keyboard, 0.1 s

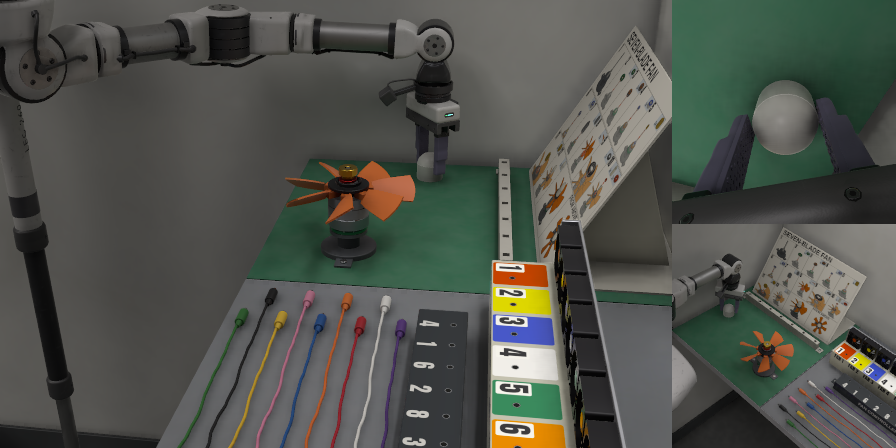R 164 587 1532, 0 100 0, -42 0 91, 50. Base. Camera 1437, -1 42 91, 100 1 0

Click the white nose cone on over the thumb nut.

> x44
